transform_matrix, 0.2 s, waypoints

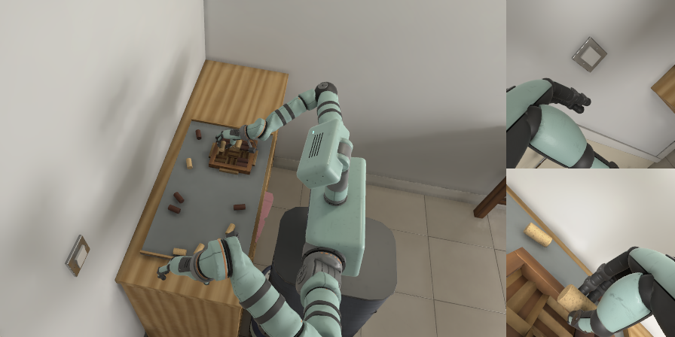R 483 -388 60, 37 0 -93, 93 -1 37, 17, tips 13 22 105, 18 52 106, 4 53 105. L 404 353 455, 0 0 -100, -100 0 0, 81, tips 13 10 103, 18 -89 104, 3 -90 105. Base. Camera 242 696 1367, 6 -60 -80, -98 -18 7
right matrix: 0.009 0.927 0.374 0.483 1.000 -0.009 -0.003 -0.388 0.000 0.374 -0.927 0.060; gripper: 0.017; thumb: 0.013 0.022 0.105; index: 0.018 0.052 0.106; middle: 0.004 0.053 0.105
left matrix: -0.001 -1.000 0.001 0.404 -1.000 0.001 0.003 0.353 -0.003 -0.001 -1.000 0.455; gripper: 0.081; thumb: 0.013 0.010 0.103; index: 0.018 -0.089 0.104; middle: 0.003 -0.090 0.105
base: 0.000 0.000 0.000

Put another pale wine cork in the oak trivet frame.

right matrix: 0.033 0.917 0.398 0.486 0.999 -0.042 0.016 -0.387 0.031 0.397 -0.917 0.050; gripper: 0.003; thumb: 0.014 0.032 0.102; index: 0.017 0.044 0.104; middle: 0.004 0.051 0.105
left matrix: -0.001 -1.000 0.000 0.404 -1.000 0.001 0.001 0.353 -0.001 0.000 -1.000 0.455
